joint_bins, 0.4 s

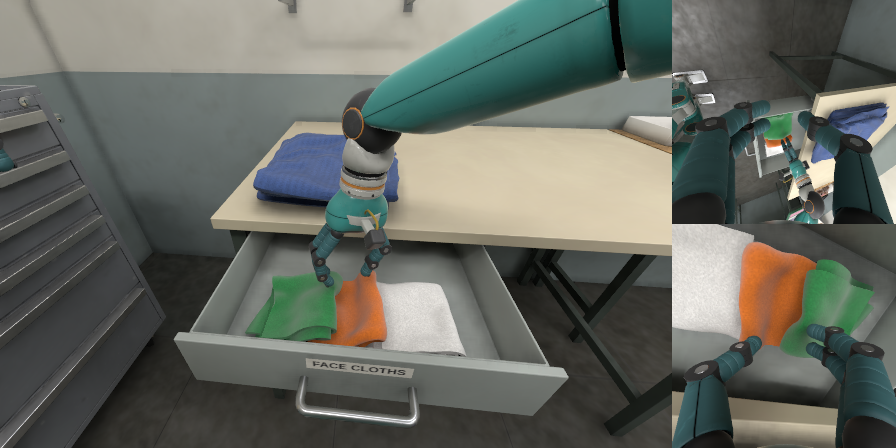R joints 86 11 -100 44 106 -60 -65, 520 22 747, -4 10 -99, -36 92 11, 49, tips 0 -34 145, 12 33 146, -12 33 146. L joints 109 105 -121 119 -82 40 26, 408 387 950, 34 -21 -91, 94 1 35, 30, tips 0 24 146, 12 -23 147, -12 -23 147. Torso joints 486. Base. Head 6 34. Camera 196 9 1061, 82 8 -56, 10 -100 0

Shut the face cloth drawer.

122 123 130 119 125 129 110 105 128 128 128 128 128 128 128 128 128 128 128 128 128 128 128 128 61 128 128 128 128 128 128 128 128 128 128 128 128 128 128 128
